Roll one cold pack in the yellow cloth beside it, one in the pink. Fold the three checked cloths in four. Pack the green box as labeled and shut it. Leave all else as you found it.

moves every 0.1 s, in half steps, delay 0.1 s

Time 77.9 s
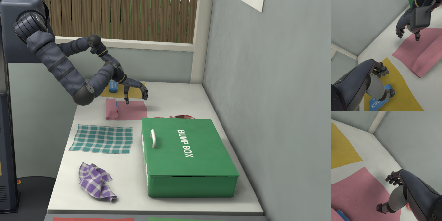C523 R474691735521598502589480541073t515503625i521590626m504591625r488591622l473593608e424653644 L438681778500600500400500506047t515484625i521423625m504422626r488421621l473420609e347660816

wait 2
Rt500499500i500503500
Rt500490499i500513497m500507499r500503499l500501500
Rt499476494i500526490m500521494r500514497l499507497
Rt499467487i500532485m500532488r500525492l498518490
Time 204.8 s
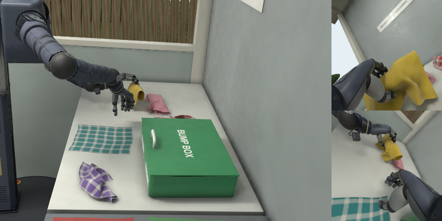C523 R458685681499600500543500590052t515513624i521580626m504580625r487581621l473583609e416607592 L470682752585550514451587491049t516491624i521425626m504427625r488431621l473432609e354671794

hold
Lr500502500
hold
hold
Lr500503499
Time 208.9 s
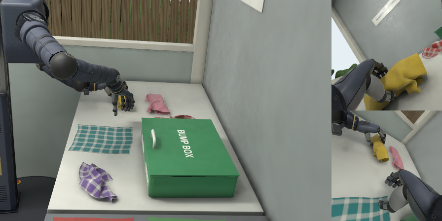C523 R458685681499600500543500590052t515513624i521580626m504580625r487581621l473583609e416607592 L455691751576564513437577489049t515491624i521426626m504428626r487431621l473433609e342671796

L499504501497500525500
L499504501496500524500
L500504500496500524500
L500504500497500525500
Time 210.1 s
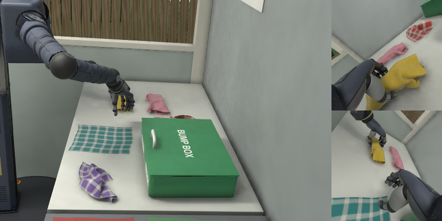C523 R458685681499600500543500590052t515513624i521580626m504580625r487581621l473583609e416607592 L454696751529595505406530483049t515491624i521426626m504428626r487432621l473433609e354670796

L503506503497500525500
L504506501494500525500
L503504500494500525500
L503504500496500524500
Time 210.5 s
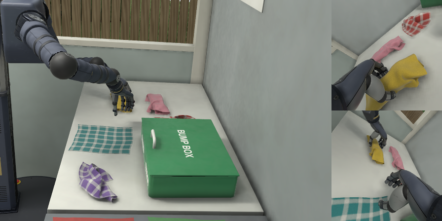C523 R458685681499600500543500590052t515513624i521580626m504580625r487581621l473583609e416607592 L454697751511599502402511483049t515491624i521426626m504428626r487432621l473433609e361668796

L503506500497500523500
L503506500497500520500
L501506501497500514500
L500506503499500510500
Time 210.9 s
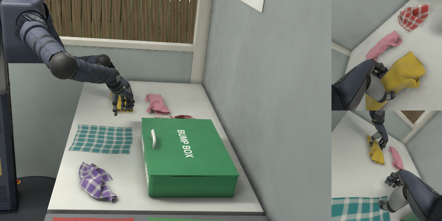C523 R458685681500600500543500590052t515513624i521580626m504580625r487581621l473583609e416607592 L454698751496600499402496483049t515491624i521426626m504428626r487432621l473433609e368667794

L501506501499500507500
L500504500t501472496
hold
hold
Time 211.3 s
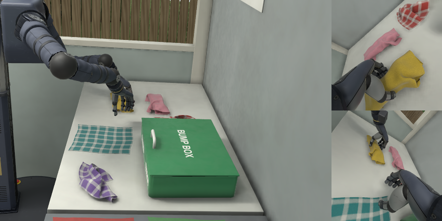C523 R458685681500600500543500590052t515513624i521580626m504580625r487581621l473583609e416607592 L454699751492600498402491483049t515491624i521425626m504428626r487432621l473433609e370667794

Li500517496
Lm500508497
hold
hold
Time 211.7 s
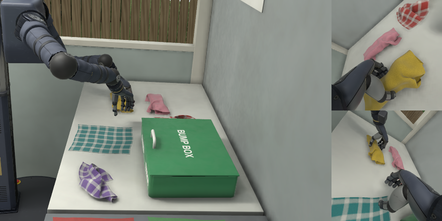C523 R458685681499600500543500590052t515513624i521580626m504580625r487581621l473583609e416607592 L454699751491600498402491483048t516490625i521426626m504428626r487431621l473433609e369667794

hold
hold
hold
hold
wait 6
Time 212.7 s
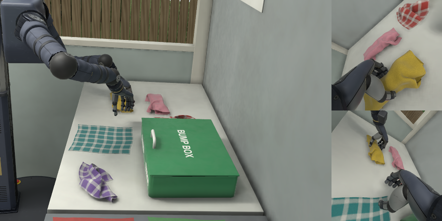C523 R458685681499600500543500590052t515513624i521580626m504580625r487581621l473583609e416607592 L454699751492600498402491483048t516490625i521427626m504428626r487430621l473433609e369667794

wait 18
Lt500475496i500513497m500506498r500501500l499499500
L497500500t500487500i500501500m500496500r500491501l499490501
Lt499503500i500486500m500484500r500484501l499480500
Lt499510500i500481500m500480500r500478500l498475498
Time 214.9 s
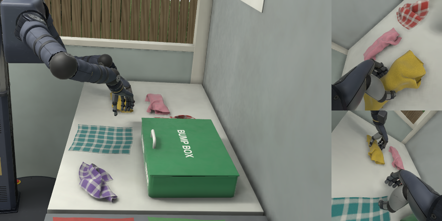C523 R458685681499600500543500590052t515513624i521580626m504580625r487581621l473583609e416607592 L454699751492600498402491483049t516489625i521424626m504425626r487426622l472427610e369667794

Lt499515499i500481499m500482499l500482497
Lt500510499i500490499m500491499r500490499l501491497
Lt500503500i500498500
Li500501500
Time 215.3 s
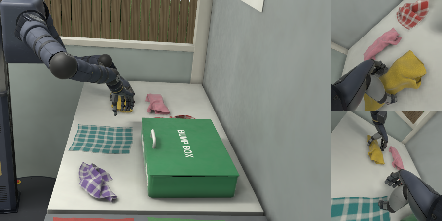C523 R458685681499600500543500590052t515513624i521580626m504580625r487581621l473583609e416607592 L454699751492600498402491483080t515501624i521405625m504406625r487407622l472407608e369667794

hold
hold
L500496500
L500490500
L500482500
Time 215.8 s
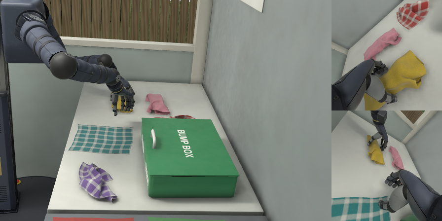C523 R458685681499600500543500590052t515513624i521580626m504580625r487581621l473583609e416607592 L454699751491600498402491483079t515500625i521406625m504406625r487406622l473408608e369667794

L500478500
L500472500
L500470500
L499466499
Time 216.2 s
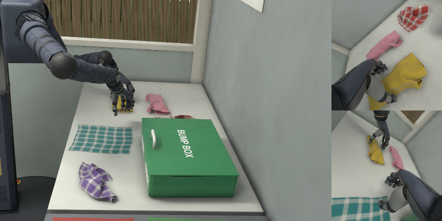C523 R458685681499600500543500590052t515513624i521580626m504580625r487581621l473583609e416607592 L454694751492600498402492483079t515500625i521406625m504406625r487406622l473408608e371666794

L496464501
L489464506500504500500
L482462510500506500500
L472462514500506500500
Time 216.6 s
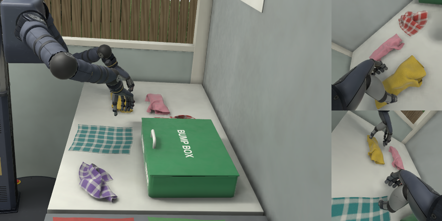C523 R458685681499600500543500590052t515513624i521580626m504580625r487581621l473583609e416607592 L452686751492600499402492485079t515500625i521406625m504406625r487406622l473408608e372665794

L466464517501504501500e493492527
L470472516501504501500
L479480510
L489490506499502501500
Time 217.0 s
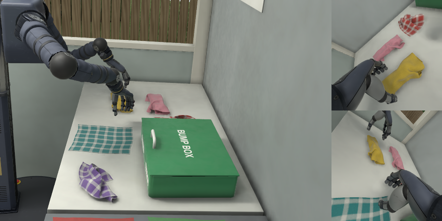C523 R458685681499600500543500590052t515513624i521580626m504580625r487581621l473583609e416607592 L446679755492600500401492488079t515500625i521406625m504406625r487406622l473408608e371664799

hold
L500500500
hold
hold
B499500505
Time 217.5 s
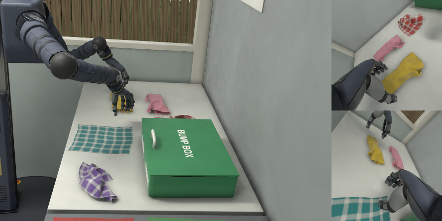C523 R458685681499600500543500590052t515513624i521580626m504580625r487581621l473583609e416607592 L445678755491600499401491489079t515500625i521406625m504406625r487406622l473408608e370664800

B499500513
B498500523
R500500503 B496500532
L499500504 B495500541
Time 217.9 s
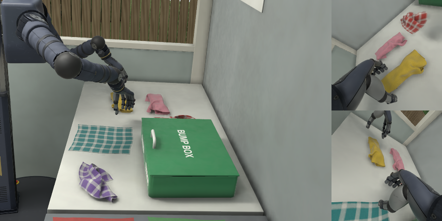C523 R459685688499600500538500593052t515513624i521580626m504580625r487581621l473583609e422607597 L441679761491600498402491483079t515500625i521406625m504406625r487406622l473408608e364664802

R497498503 B495500550
B494500557
B493500563
B492500569
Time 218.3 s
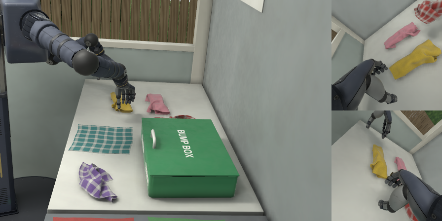C523 R458685704499600500525500597052t515513624i521580626m504580625r487581621l473583609e433608607 L431678774492600497405491469079t515500625i521406625m504406625r487406622l473408608e351664804

B491499574
R499500501 B491499578
B491499581
R501500501500498500500 L499500501 B491499583
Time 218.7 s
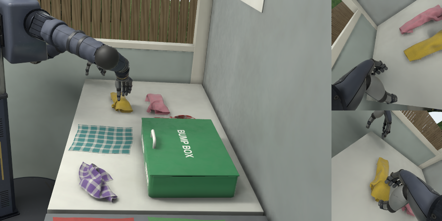C523 R453685730499600500503500600052t515513624i521580626m504580625r487581621l473583609e449608628 L410678792492600495414491449079t515500625i521406625m504406625r487406622l473408608e327664803

B490499584
B490499583
B491499581
B491499579
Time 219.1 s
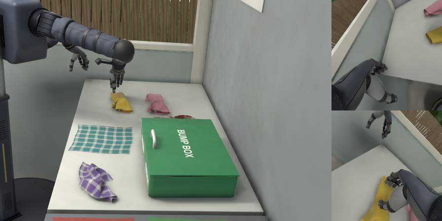C523 R441685756499600500477500597052t515513624i521580626m504580625r487581621l473583609e462608656 L384679806494600494429491430079t515500625i521406625m504406625r487406622l473408608e300664796

R500500500 B491499575
B492499570
B493500564
L501500499 B494500558
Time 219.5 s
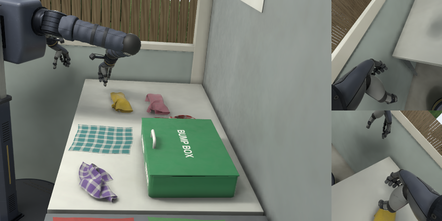C523 R424684776499600500457500590052t515513624i521580626m504580625r487581621l473583609e467608684 L358678812495600492446491416079t515500625i521406625m504406625r487406622l473408608e278664784

R501500499 B494500551
B495500543
B496500534
R501500499 B497500525
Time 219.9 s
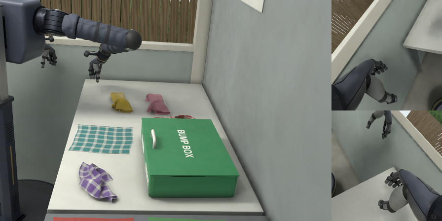C523 R412684786500600500444500583052t515513624i521580626m504580625r487581621l473583609e467608703 L341679813497600492459491409079t515500625i521406625m504406625r487406622l473408608e265664773

R501500499 L503500500 B498500516
R503500497500502500500
B493500501
B480500499
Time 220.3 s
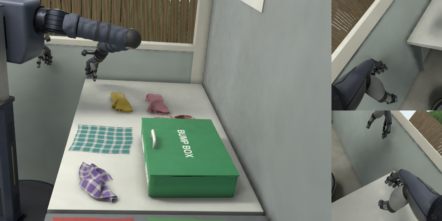C523 R408685789500600500441500581052t515513624i521580626m504580625r487581621l473583609e466607709 L337679813497600492462491408079t515500625i521406625m504406625r487406622l473408608e261664769

B466500499
B454500499
L497494492 B445500500
B439500500
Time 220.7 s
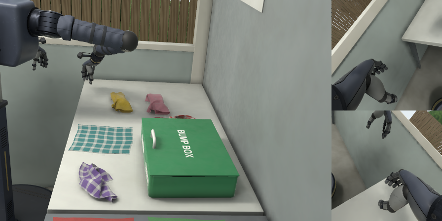C523 R404685774500600499442500581052t515513624i521580626m504580625r487581621l473583609e463607697 L333679798497600492462491408079t515500625i521406625m504406625r487406622l473408608e258664757

B437500500
B439500500
B445500500
B453500500
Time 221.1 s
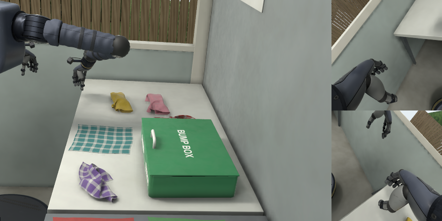C523 R397684748500600500442500581052t515513624i521580626m504580625r487581621l473583609e456607671 L326678772497600492462491408079t515500625i521406625m504406625r487406622l473408608e251664731

B465500500
B478500500
B492500499
B499500495
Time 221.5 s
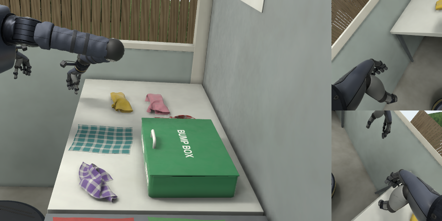C523 R394684735500600500442500581052t515513624i521580626m504580625r487581621l473583609e452607656 L322678759497600492462492408079t515500625i521406625m504406625r487406622l473408608e247664716

B500500487
B499500478
B498500470
R501498496 L501498496 B498500463
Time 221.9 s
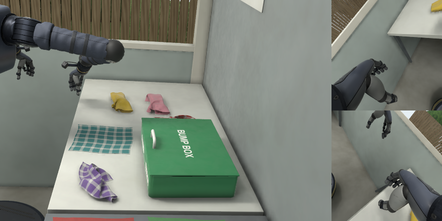C523 R398685732500600499445500584052t515513624i521580626m504580625r487581621l473583609e452607651 L328679759496600492458491410079t515500625i521406625m504406625r487406622l473408608e249664718

B497500456
L503500500 B497500449
B496500442
R500500497 B496500436
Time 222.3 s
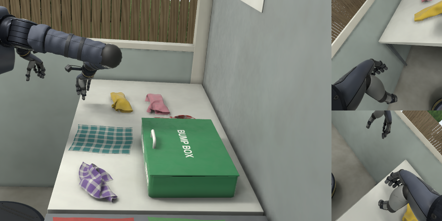C523 R409685718499600500457500590052t515513624i521580626m504580625r487581621l473583609e451607632 L343679755495600492446491416079t515500625i521406625m504406625r487406622l473408608e259664724

B495500431
R500500497 L500500500 B495500427
B495500423
L500500500 B495500420
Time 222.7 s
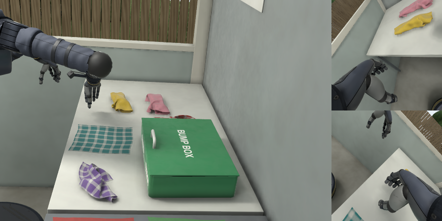C523 R421685694499600500477500597052t515513624i521580626m504580625r487581621l473583609e445607603 L365678744494600494430491429079t515500625i521406625m504406625r487406622l473408608e275664731

B495500417
B494500415
B494500414
B494500414
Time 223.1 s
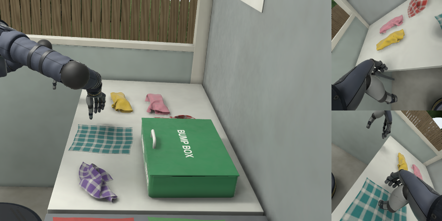C523 R429685664499600500501500600052t515513624i521580626m504580625r487581621l473583609e431607570 L387679726492600495415491448079t515500625i521406625m504406625r487406622l473408608e297664735

B494500415
L500500500 B494500416
B495500419
B495500422
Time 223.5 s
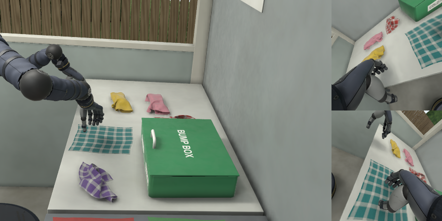C523 R430685632499600500526500597052t515513624i521580626m504580625r487581621l473583609e408607540 L403678702491600497405491471079t515500625i521406625m504406625r487406622l473408608e319664734

B495500426
B495500430
B496500436
B496500442
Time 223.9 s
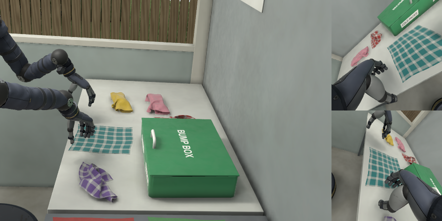C523 R424685605499600500546500589052t515513624i521580626m504580625r487581621l473583609e382607520 L413678680491600499401491492079t515500625i521406625m504406625r487406622l473408608e338664728

B496500448
L500500503 B497500455
B497500463
R501500501 B498500471
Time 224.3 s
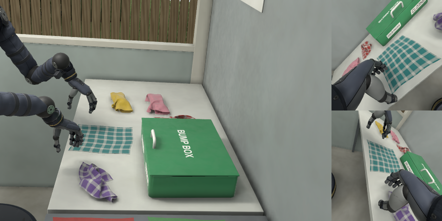C523 R416685588500600500559500581052t515513624i521580626m504580625r487581621l473583609e361607509 L417678663491600501401491507079t515500625i521406625m504406625r487406622l473408608e350664722

B498500479
L500500503 B499500487
R501498504 B499500495
hold
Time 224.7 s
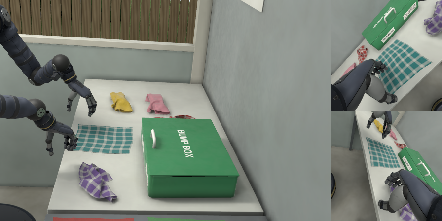C523 R413685582500600500563500578052t515513624i521580626m504580625r487581621l473583609e351607505 L417678657491600501401491512079t515500625i521406625m504406625r487406622l473408608e355664719

hold
R500500500
hold
hold
L507504504t500493500i500509500m500509500r500508500l499506501
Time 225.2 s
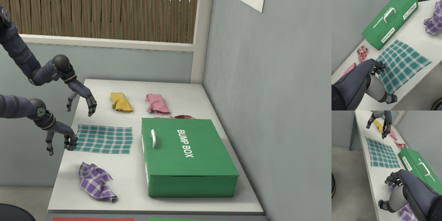C523 R413684582500600500563500578052t515513624i521580626m504580625r487581621l473583609e351607506 L417678657491600501401491512079t515500625i521406625m504406625r487406622l473408608e355664719

L516508513t500489500i500512500m500512500r500512500l499506501
L525512520500500497500i500512500m500512500r500512500l499504500
L533516524499498496500t500492500i500505500m500505500r500505500l499499499
L538520527499498496500t500497500i500502500m500503500r500503500l499497498
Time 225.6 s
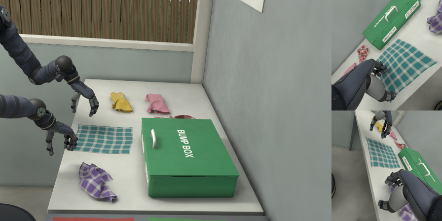C523 R413684582500600500563500578052t515513624i521580626m504580625r487581621l473583609e351607506 L421680660492600501401492512057t515490625i521418625m504417625r487417622l473417611e355663720

L541522530500498494500t500497500i500501500l499495498
L542522531t500497500i500503500m500502500l499492498
L544522532499498496500t500499500i500501500m500501500l499495498
L542522531499498496500l499502499
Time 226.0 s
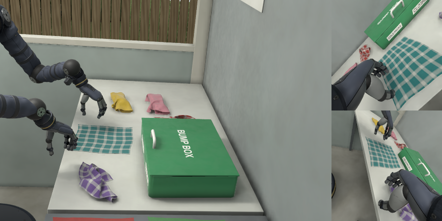C523 R413684582500600500563500578052t515513624i521580626m504580625r487581621l473583609e351607506 L430685666495600501401495511051t515486625i521421625m504419625r487419622l473413610e355662723

L541522530500500494500i500499500l499503500
L540520528500500494500
L538518527l500501500
L530514521500498497500
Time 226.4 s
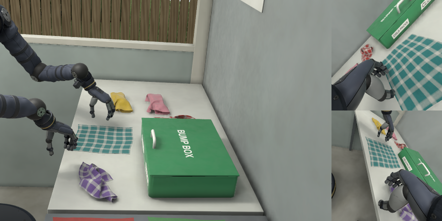C523 R413684582500600500563500578052t515513624i521580626m504580625r487581621l473583609e351607506 L439690673498600500401498510052t515487625i521420625m504420625r487419622l472415610e355661725

L520510514500498497500
L508506508
hold
hold
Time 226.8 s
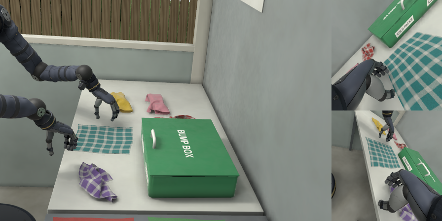C523 R413684582499600500563500578052t515513624i521580626m504580625r487581621l473583609e351607506 L443692675499600500400499509052t515487625i521420625m504420625r487419622l472417610e356660726

L499500499
hold
hold
hold
L500500497
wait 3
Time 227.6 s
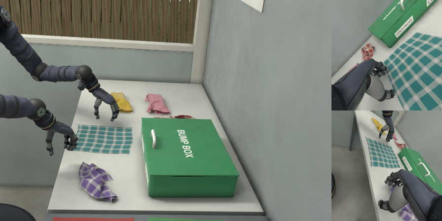C523 R413684582500600500563500578052t515513624i521580626m504580625r487581621l473583609e351607506 L443692675499600500400499509052t515487625i521420625m504420625r487419622l472417610e356660725

R501500501
R506500506499498499500
R514502517497498497500
R525504528494496494500e528528520
R538506541492496492500e535542527
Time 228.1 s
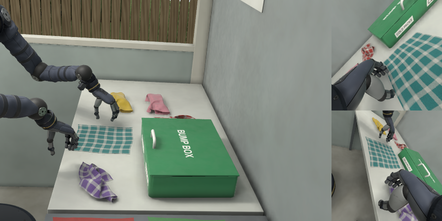C523 R415685585501600499562500578052t515513624i521580626m504580625r487581621l473583609e355610508 L443692675499600500400499509052t515487625i521420625m504420625r487419622l472417610e356660725

R545504554490498490500e545548537
R554502565492500489500e548560548
R559500573494504486500e547572558
R562496579497512486500e540582568
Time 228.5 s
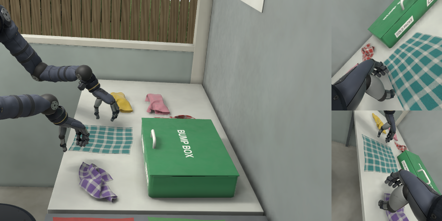C523 R424685594507600493561501579052t515513624i521580626m504580625r487581621l473583609e362619514 L443692675499600500400499509052t515487625i521420625m504420625r487419622l472417610e356660725

R562492579501520487500e533588578
R558492575504528490500e521592586
R552494566507536493500e510592592
R545498554510540496500e499588595
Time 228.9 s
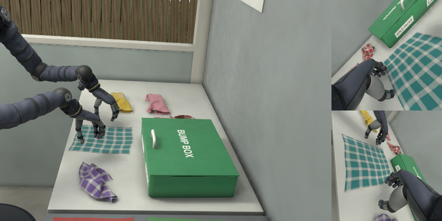C523 R438684611514599492571496570052t515513624i521580626m504580625r487581621l473583609e369637530 L443692675499600500400499509052t515487625i521420625m504420625r487419622l472417610e356660725

R535504538510544501500e486582593
R524512521510546507500e477574591
R514520511508546508500e473564583
R506526503507542510500e472552574
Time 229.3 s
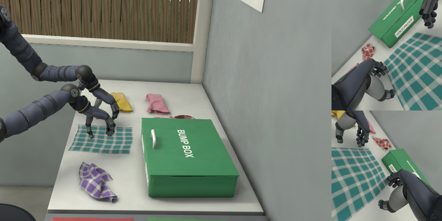C523 R445685620510599496589493544052t515513624i521580626m504580625r487581621l473583609e367654550 L443692675499600500400499509052t515487625i521420625m504420625r487419622l472417610e356660725

R499526499506536511500e473540561 L500498500
R494524497504528510500e476528547
R494518497503518508500e483518531
R497508497501508504500
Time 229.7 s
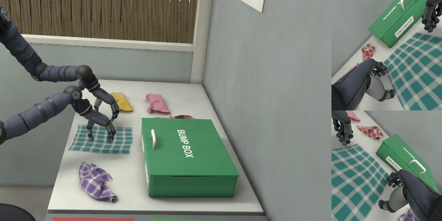C523 R445691620501600499598499519052t515513624i521580626m504580625r487581621l473583609e362663563 L443692675499600500400499509052t515487625i521420625m504420625r487419622l472417610e356660725

R499502499
hold
hold
hold
R500506500 L500506500
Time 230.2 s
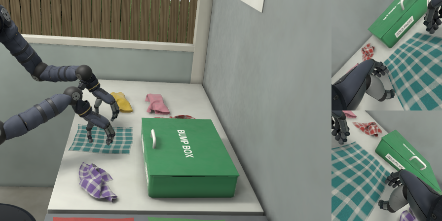C523 R445692620499600500599501515052t515513624i521580626m504580625r487581621l473583609e361664565 L443692675499600500400499509052t515487625i521420625m504420625r487419622l472417610e356660725

R500512500 L500512500
R500520503 L501520499
R500524503 L503524500
R500526503 L503526500
